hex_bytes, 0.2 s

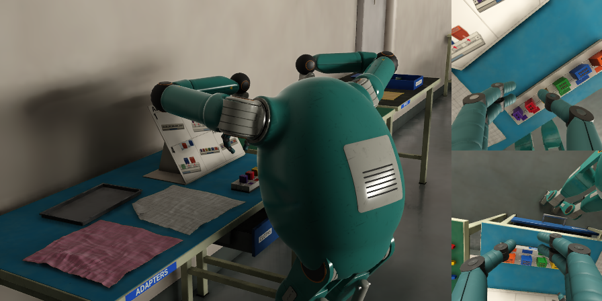R 280 510 2014, 2 100 -5, -31 -4 -95, 34, tips 0 -26 145, 12 25 147, -12 25 147. L 35 560 1981, -3 99 10, 94 -1 34, 35, tips 0 27 145, 12 -25 147, -12 -25 147. Base. Camera 1481, 0 28 96, 100 2 0

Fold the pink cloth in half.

6249A682580D805679B9A80080080080080080080080080072C5777C28427CD4F4BA0800800800800800800800800800800800800
